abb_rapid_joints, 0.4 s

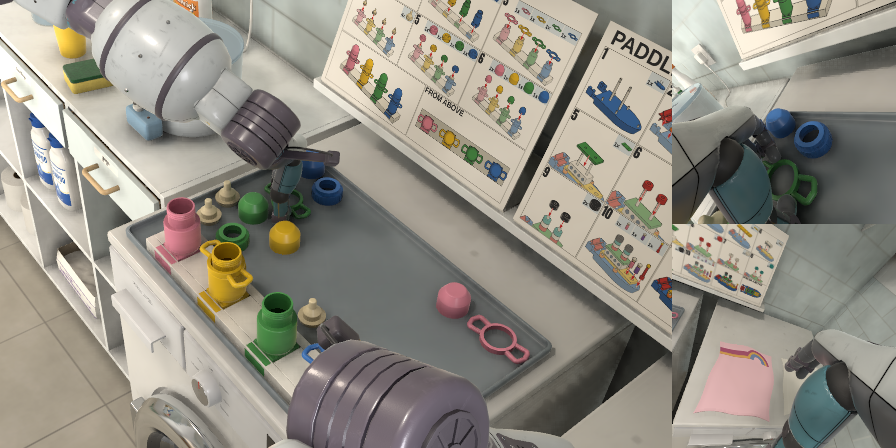R joints 104 65 -72 103 -113 72 -142, 769 -378 303, 1 0 -100, 100 0 1, 119, tips 21 -14 152, 30 130 154, 6 130 154. L joints 103 48 -104 89 -130 86 -60, 784 392 7, 1 0 -100, -34 -94 -1, 28, tips 24 -24 135, 24 -92 136, 9 -54 88. Torso joints 491. Camera 531 -653 912, 23 71 -66, 96 -26 6
T_ROB_R: MoveAbsJ [104.4,65.1,-71.6,102.8,-112.8,72.4,-141.8], vmax, fine, tool0;
T_ROB_R: g_MoveTo 119.0;
T_ROB_R: Set_thumb [21.3,-13.6,151.9];
T_ROB_R: Set_index [29.9,129.6,153.6];
T_ROB_R: Set_middle [5.7,130.3,154.5];
T_ROB_L: MoveAbsJ [102.6,48.1,-103.9,89.1,-130.3,86.2,-59.6], vmax, fine, tool0;
T_ROB_L: g_MoveTo 28.5;
T_ROB_L: Set_thumb [23.7,-24.4,134.8];
T_ROB_L: Set_index [24.4,-92.0,135.5];
T_ROB_L: Set_middle [8.6,-54.4,88.4];
Set_torso [491.2];

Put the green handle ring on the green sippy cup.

T_ROB_R: MoveAbsJ [104.5,65.2,-71.5,102.9,-112.7,72.4,-141.8], vmax, fine, tool0;
T_ROB_R: Set_index [30.0,129.5,153.6];
T_ROB_R: Set_middle [5.7,130.2,154.5];
T_ROB_L: MoveAbsJ [104.2,48.6,-103.6,90.9,-129.5,88.0,-59.8], vmax, fine, tool0;
T_ROB_L: g_MoveTo 25.8;
T_ROB_L: Set_thumb [23.8,-25.5,135.3];
T_ROB_L: Set_index [24.4,-90.5,135.5];
T_ROB_L: Set_middle [8.6,-54.5,83.7];
